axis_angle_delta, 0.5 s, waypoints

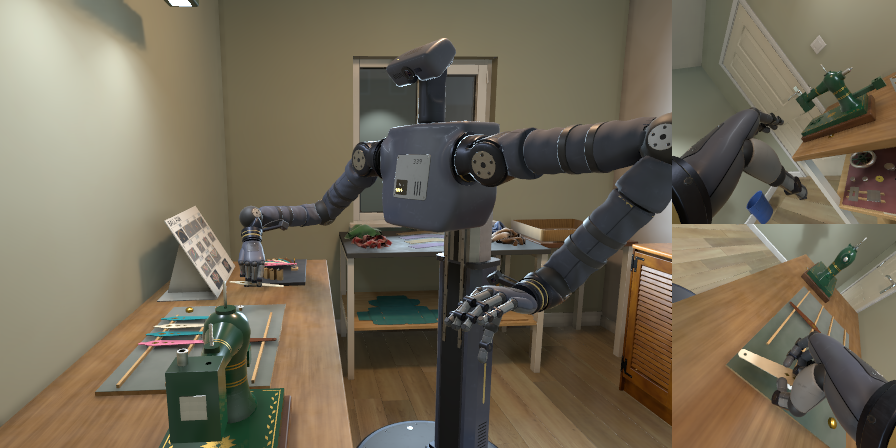R 412 -340 76, 0 -1 -100, 37 93 -1, 9, tips 17 29 106, 18 62 108, 7 43 70, -9 40 63, -21 40 56. L 337 379 153, 72 0 -70, -70 0 -72, 96, tips 15 12 123, 21 -106 124, 4 -106 125, -13 -107 122, -28 -104 102. Base. Camera 900 829 459, -54 -83 -16, -83 55 -1

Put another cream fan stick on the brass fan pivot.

right position: -10.6 -16.8 -0.1; rotation: -0.01 0.12 0.99 4.0; gripper: 0.7; thumb: 0.0 0.1 -0.1; index: 0.0 -0.1 -0.1; middle: 0.0 0.0 0.0; ring: 0.0 0.0 0.0; little: 0.0 0.0 0.0
left position: 0.0 0.0 0.0
base: 0.0 0.0 0.0
